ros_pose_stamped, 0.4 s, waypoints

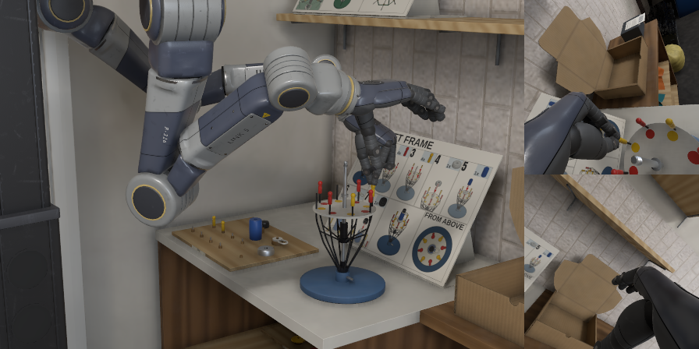R 380 -360 377, 57 -9 -82, 81 -14 58, 96, tips 15 -12 123, 21 106 124, 4 106 125, -13 107 122, -28 104 102. L 584 -115 230, 0 -1 -100, -46 89 -1, 0, tips 10 -41 125, 17 -48 125, 6 -43 71, -10 -40 63, -21 -39 57. Base. Camera -487 -1110 597, 60 76 -24, 78 -62 0
right_pose: {position: {x: 0.3797, y: -0.3596, z: 0.3767}, orientation: {x: 0.728, y: 0.616, z: 0.195, w: 0.230}}
right_gripper: {position: 0.0960}
right_thumb: {thumb_x: 0.0150, thumb_y: -0.0120, thumb_z: 0.1231}
right_index: {index_x: 0.0211, index_y: 0.1057, index_z: 0.1242}
right_middle: {middle_x: 0.0040, middle_y: 0.1063, middle_z: 0.1253}
right_ring: {ring_x: -0.0125, ring_y: 0.1067, ring_z: 0.1216}
right_little: {little_x: -0.0281, little_y: 0.1044, little_z: 0.1022}
left_pose: {position: {x: 0.5842, y: -0.1150, z: 0.2298}, orientation: {x: 0.236, y: -0.972, z: 0.004, w: 0.001}}
left_gripper: {position: 0.0000}
left_thumb: {thumb_x: 0.0102, thumb_y: -0.0408, thumb_z: 0.1248}
left_index: {index_x: 0.0171, index_y: -0.0485, index_z: 0.1247}
left_middle: {middle_x: 0.0063, middle_y: -0.0433, middle_z: 0.0709}
left_ring: {ring_x: -0.0098, ring_y: -0.0402, ring_z: 0.0626}
left_little: {little_x: -0.0213, little_y: -0.0394, little_z: 0.0569}
base: {forward: 0.0000, left: 0.0000, turn_left: 0.000}

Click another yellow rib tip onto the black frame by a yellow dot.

right_pose: {position: {x: 0.3805, y: -0.3599, z: 0.3767}, orientation: {x: 0.728, y: 0.616, z: 0.195, w: 0.231}}
left_pose: {position: {x: 0.5776, y: -0.0515, z: 0.2422}, orientation: {x: 0.297, y: -0.955, z: 0.002, w: 0.001}}
left_gripper: {position: 0.0058}
left_thumb: {thumb_x: 0.0154, thumb_y: -0.0319, thumb_z: 0.1247}
left_index: {index_x: 0.0151, index_y: -0.0608, index_z: 0.1248}
left_middle: {middle_x: 0.0063, middle_y: -0.0433, middle_z: 0.0739}
left_ring: {ring_x: -0.0098, ring_y: -0.0402, ring_z: 0.0646}
left_little: {little_x: -0.0213, little_y: -0.0395, little_z: 0.0589}
base: {forward: -0.0001, left: -0.0001, turn_left: 0.000}
